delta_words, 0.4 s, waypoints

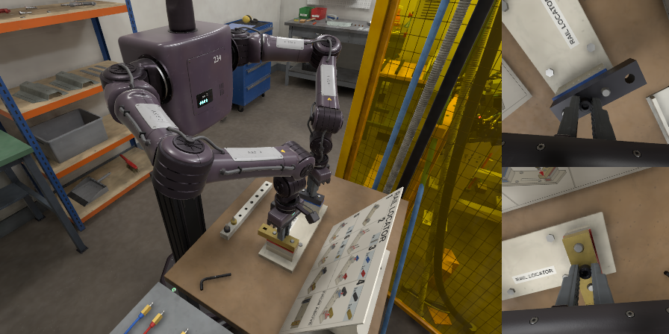R 97 670 539, 0 100 0, -68 0 -73, 15. L 216 670 731, 0 100 0, -38 0 92, 15. Base. Camera 772, 0 61 79, 100 0 0

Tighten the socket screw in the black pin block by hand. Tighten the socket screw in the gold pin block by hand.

R right 1 down 1 near 1 cw 51 close 15 L up 1 cw 50 close 15 B500500500
